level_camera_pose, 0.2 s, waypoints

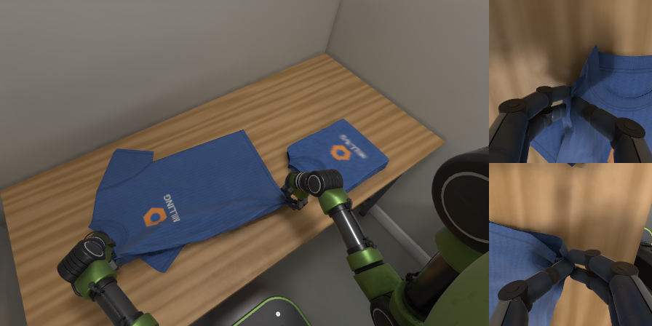R 189 873 439, 0 100 0, 67 0 -74, 0, tips 0 -6 142, 12 5 144, -12 5 144. L -381 887 240, 0 100 0, -37 0 93, 0, tips 0 7 142, 12 -9 145, -12 -8 144. Base. Camera 1769, 2 82 57, 100 -3 0
R547718360500600500567500426000t500500500i500500500m500500500 L405722310500600500463500593000t500500500i500500500m500500500 B500500500

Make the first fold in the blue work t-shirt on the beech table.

Rt500522486i500482491m500482490 L402722313500600500462500593000t500478487i500520491m500516492 B489500500
